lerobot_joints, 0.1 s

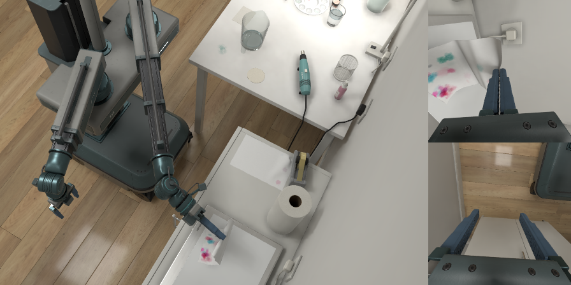R joints 70 13 13 0 -90 -70, 196 -570 814, 0 0 -100, 0 100 0, 80. L joints -51 166 170 -63 -46 -19, 741 -429 975, 94 -12 -32, 32 -5 95, 2. Torso joints 563. Camera 811 -786 2423, -16 40 -90, 87 49 6
{"right_j1.pos": 69.9, "right_j2.pos": 12.5, "right_j3.pos": 12.5, "right_j4.pos": 0.1, "right_j5.pos": -90.1, "right_j6.pos": -69.9, "right_grip.pos": 100, "left_j1.pos": -50.5, "left_j2.pos": 165.6, "left_j3.pos": 170.1, "left_j4.pos": -63.4, "left_j5.pos": -46.2, "left_j6.pos": -19.2, "left_grip.pos": 2, "t1.pos": 563.3}

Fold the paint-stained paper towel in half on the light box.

{"right_j1.pos": 69.9, "right_j2.pos": 12.5, "right_j3.pos": 12.5, "right_j4.pos": 0.1, "right_j5.pos": -90.1, "right_j6.pos": -69.9, "right_grip.pos": 100, "left_j1.pos": -49.2, "left_j2.pos": 153.1, "left_j3.pos": 157.5, "left_j4.pos": -67.3, "left_j5.pos": -37.4, "left_j6.pos": -18.6, "left_grip.pos": 0, "t1.pos": 563.3}
